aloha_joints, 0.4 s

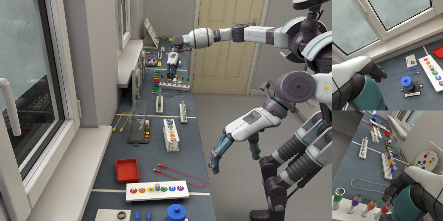R joints 99 62 -87 66 127 -66 -79, 762 -498 100, 1 4 -100, 33 94 4, 28, tips 21 34 153, 34 82 154, 9 82 154. L joints 86 112 -64 118 75 -55 42, 490 674 308, 0 0 -100, -90 -44 0, 119, tips 22 14 152, 30 -130 154, 6 -130 154. Torso joints 473. Base. Camera 643 1279 777, 8 -88 -48, -99 -11 4
[1.495, 1.963, -1.117, 2.063, 1.308, -0.964, 0.738, 1.00, 0.022, 0.014, 0.152, 0.030, -0.130, 0.154, 0.006, -0.130, 0.154, 1.721, 1.086, -1.517, 1.156, 2.219, -1.150, -1.381, 0.24, 0.021, 0.034, 0.153, 0.034, 0.082, 0.154, 0.009, 0.082, 0.154, 0.473, 0.000, 0.000, 0.000]

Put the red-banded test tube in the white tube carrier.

[1.495, 1.963, -1.117, 2.063, 1.308, -0.965, 0.738, 1.00, 0.022, 0.014, 0.152, 0.030, -0.130, 0.154, 0.006, -0.130, 0.154, 1.708, 1.081, -1.513, 1.150, 2.219, -1.142, -1.390, 0.21, 0.021, 0.037, 0.153, 0.034, 0.080, 0.154, 0.009, 0.079, 0.154, 0.473, 0.000, 0.000, 0.000]
